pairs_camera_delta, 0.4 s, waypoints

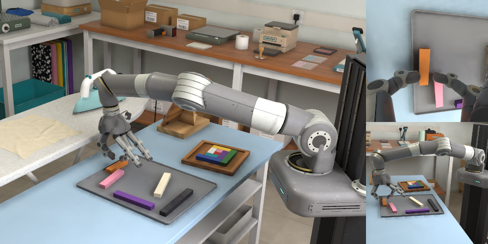R -238 135 1901, 8 94 32, 83 11 -55, 25, tips 0 -25 158, 30 124 157, 0 23 160, -30 125 157. Base. Camera 1698, 5 -92 -39

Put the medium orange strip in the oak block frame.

position x=-1 y=+23 z=+11 rotation rx=+0.1 ry=-0.3 rz=+0.7 thumb thumb_x=+0 thumb_y=+0 thumb_z=+0 index index_x=+0 index_y=+0 index_z=+0 middle middle_x=+0 middle_y=+0 middle_z=+0 ring ring_x=+0 ring_y=+1 ring_z=+0 | base forward=+0 left=+0 turn_left=+0.0
